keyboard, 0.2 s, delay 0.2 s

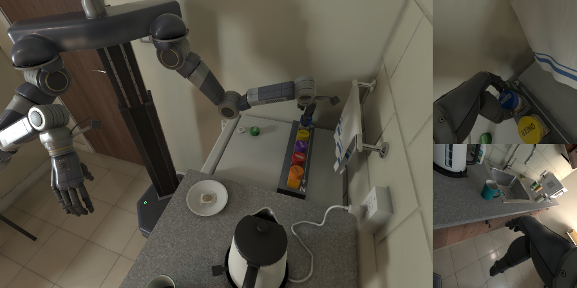R -414 550 371, 0 100 0, 32 0 -95, 96, tips 15 -12 123, 21 106 124, 4 106 125, -13 107 122, -28 104 102. L 346 642 772, 0 100 0, -52 0 -85, 39, tips 15 -18 124, 24 -72 126, 6 -72 125, -10 -43 56, -22 -41 51. Base. Camera 791, -5 71 71, 100 7 0

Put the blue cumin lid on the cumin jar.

L> d1 f3 w2 k3 j2 x15
